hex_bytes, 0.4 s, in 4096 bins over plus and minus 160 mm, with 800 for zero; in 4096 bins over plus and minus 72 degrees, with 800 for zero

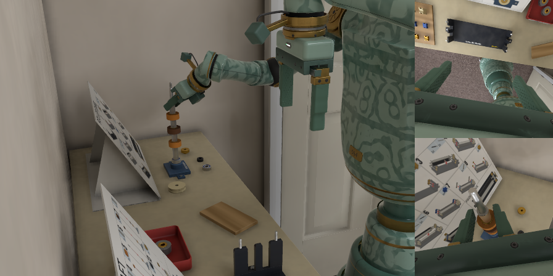R -126 447 1396, -63 64 43, 56 0 83, 32. L 139 252 731, -1 100 0, -24 -1 97, 110. Base. Camera 671, -2 37 93, 100 4 0

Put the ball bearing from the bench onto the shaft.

7B0803793800800800B21800800800800800800000800800800
